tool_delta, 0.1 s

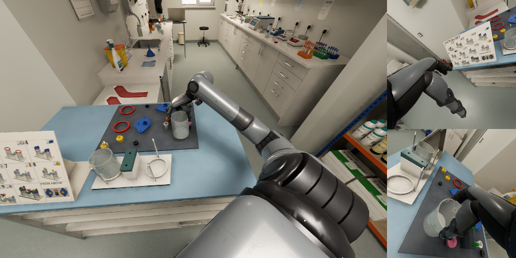R -67 452 530, 0 100 0, -99 0 16, 82, tips 17 -1 124, 28 97 125, 6 98 125, -13 40 60. L -576 222 -126, 0 100 0, 62 0 -79, 96, tips 17 13 122, 29 -106 123, 6 -107 125, -18 -107 121. Base. Head -38 45. Camera 620, 0 71 71, 100 0 0

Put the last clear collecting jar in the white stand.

R503501447500500494485t501520501i499490501m500489500r500501498 L500500500 B500500500 E500500
